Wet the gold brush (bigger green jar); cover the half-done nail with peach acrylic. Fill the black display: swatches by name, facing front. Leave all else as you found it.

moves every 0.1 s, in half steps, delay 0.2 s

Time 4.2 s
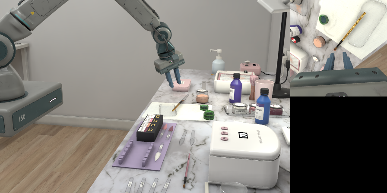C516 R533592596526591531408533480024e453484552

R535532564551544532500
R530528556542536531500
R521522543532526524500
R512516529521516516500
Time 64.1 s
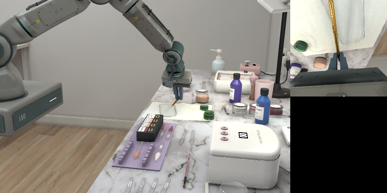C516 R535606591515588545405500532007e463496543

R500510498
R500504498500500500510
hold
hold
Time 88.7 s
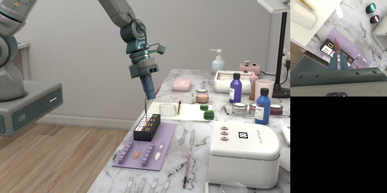C516 R504585527531593480542467415008e432460533

R498498496518522475500
R498500494516518479500
R499498492516520477500
R501498490520528468500
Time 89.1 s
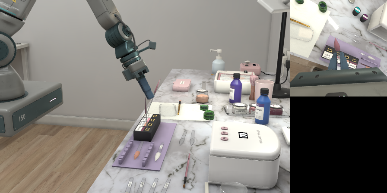C516 R504584526548587486520474405008e428461548

R501500486523534460500
R501502484525534458500
R501504486523530460500
R499506490516522471500
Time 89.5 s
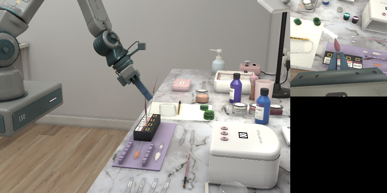C516 R504584524566574487492490401008e428470569

R498506494509514481500
R498504498505506492500
hold
hold
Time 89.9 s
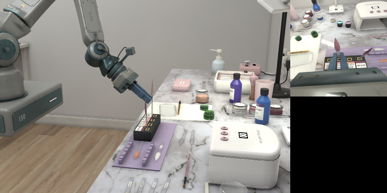C516 R503585522575564484480500402008e430477576

R500502500
R502506500502502500500
R502510498
R502510498502502502500
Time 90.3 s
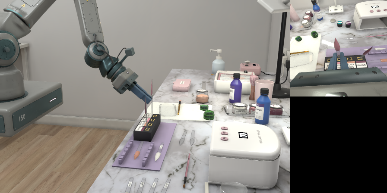C516 R504586522575564484479501402008e431477576

R502510500502502502500
R500510500
R500510500
R500510500
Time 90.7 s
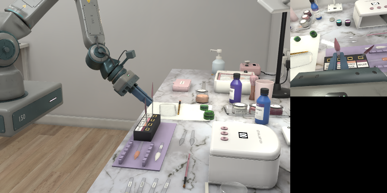C516 R504588522575565484478502403008e433479576

R500510500
R500510500
R500510500
R500510500
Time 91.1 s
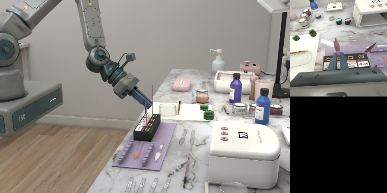C516 R504590522575565484478502403008e434481577

R500512500
R500512500
R500512500
R500510500
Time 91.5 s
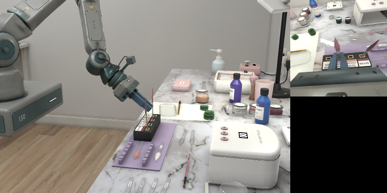C516 R504593522575565484478502403008e436484578

R500510500
hold
hold
R500500498500500502512
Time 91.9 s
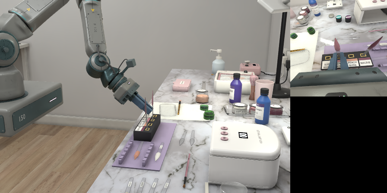C516 R504595522575564484478502403008e437485579

hold
hold
hold
hold
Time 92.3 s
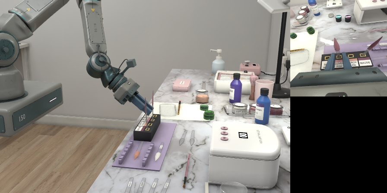C516 R504595522574565484478502403020e437485578

R486496503502500504500
R466490507503500510500
R450476504507504518500
R442466496516512525500
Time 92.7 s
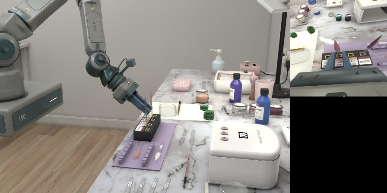C516 R501594523572568485478502403020e435481576

R446470478526522528500
R461484461532530528500e478424373
R479494455532534524500
R489498463525528516500
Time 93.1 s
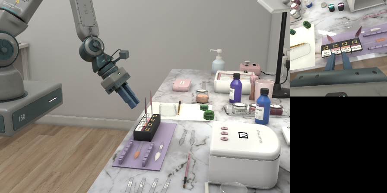C516 R490588519556582489462513408020e427462555

R496500470519520513500
R496504476517516511500
R498504476515516511500
R496502476515516511500
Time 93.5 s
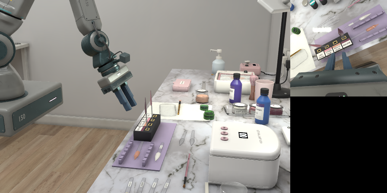C516 R488589512545589494445522420020e427457535

R498504478515516509500
R501504482513514507500
R501506484511510507500
R501504484511510507500
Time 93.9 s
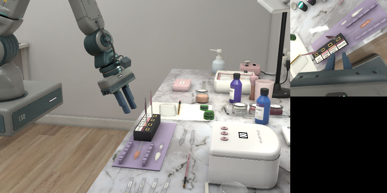C516 R488589508538592498435526429020e426457516

R501502482510510505500
R503500484510510505500
R501502488510510505500
R501504486510512505500
